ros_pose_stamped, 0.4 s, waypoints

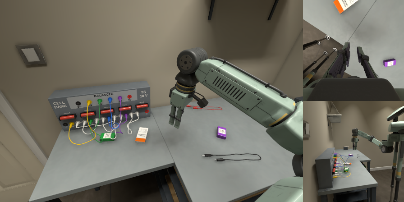R 653 33 178, 4 9 -100, 92 -40 0, 20. Base. Camera 242 24 518, 82 23 -53, 27 -96 0
pose: {position: {x: 0.6529, y: 0.0328, z: 0.1782}, orientation: {x: -0.835, y: -0.548, z: -0.041, w: 0.026}}
gripper: {position: 0.0204}
base: {forward: 0.0000, left: 0.0000, turn_left: 0.000}

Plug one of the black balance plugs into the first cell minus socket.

pose: {position: {x: 0.6518, y: -0.1018, z: 0.1308}, orientation: {x: -0.702, y: -0.711, z: -0.032, w: 0.030}}
